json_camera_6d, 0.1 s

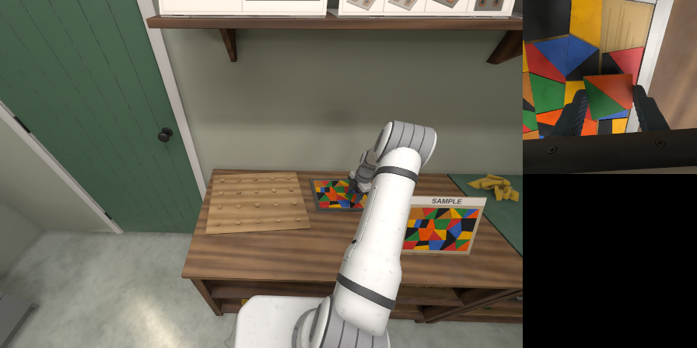R 437 106 948, 0 72 70, 23 68 -69, 50. Base. Camera 1568, 0 -72 -70
{"arm": {"position": [0.437, 0.106, 0.948], "rotation": [0.972, -0.163, 0.168, 0.234, 0.680, -0.695], "gripper": 0.050}, "base": [0.000, 0.000, 0.000]}

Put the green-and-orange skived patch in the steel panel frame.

{"arm": {"position": [0.490, 0.117, 0.950], "rotation": [0.996, -0.061, 0.064, 0.088, 0.696, -0.712], "gripper": 0.047}, "base": [0.000, 0.000, 0.000]}
